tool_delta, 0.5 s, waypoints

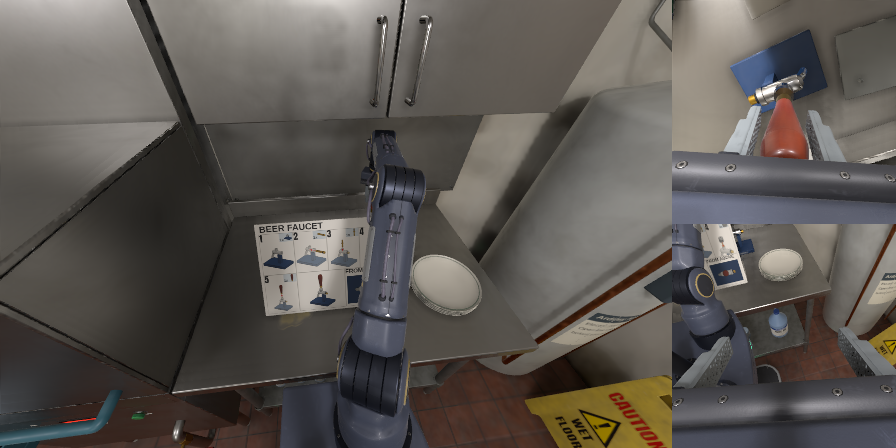R 326 282 -223, 8 56 82, 100 0 -10, 110. L 145 499 687, 0 100 0, -93 0 37, 46. Base. Head 84 42. Camera 707, 0 67 74, 100 0 0

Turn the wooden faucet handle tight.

R500500500500500500500 L500500500500500374500 B500500500
